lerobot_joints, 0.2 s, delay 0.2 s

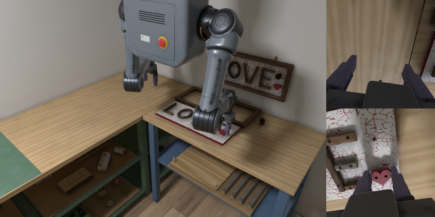R joints -34 9 -12 117 -3 -82 18, 218 -200 44, 0 0 -100, 0 -100 0, 41. L joints -16 -9 29 120 -1 -101 -38, 286 390 130, 0 0 -100, -14 -99 0, 94. Torso joints 645. Base. Camera -830 -703 869, 64 57 -52, 65 -76 -2
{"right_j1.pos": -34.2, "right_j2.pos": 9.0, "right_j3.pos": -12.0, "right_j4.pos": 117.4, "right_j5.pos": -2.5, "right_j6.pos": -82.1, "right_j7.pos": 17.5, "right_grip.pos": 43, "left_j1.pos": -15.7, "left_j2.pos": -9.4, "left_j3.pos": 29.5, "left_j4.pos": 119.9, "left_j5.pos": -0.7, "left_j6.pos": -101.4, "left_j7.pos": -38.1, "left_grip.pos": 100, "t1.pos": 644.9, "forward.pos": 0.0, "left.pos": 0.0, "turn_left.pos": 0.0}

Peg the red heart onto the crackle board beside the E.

{"right_j1.pos": -34.2, "right_j2.pos": 8.4, "right_j3.pos": -11.3, "right_j4.pos": 116.8, "right_j5.pos": -3.0, "right_j6.pos": -81.6, "right_j7.pos": 16.9, "right_grip.pos": 33, "left_j1.pos": -15.7, "left_j2.pos": -9.4, "left_j3.pos": 29.4, "left_j4.pos": 119.9, "left_j5.pos": -0.7, "left_j6.pos": -101.4, "left_j7.pos": -38.1, "left_grip.pos": 100, "t1.pos": 644.9, "forward.pos": -0.1, "left.pos": 0.1, "turn_left.pos": 0.0}
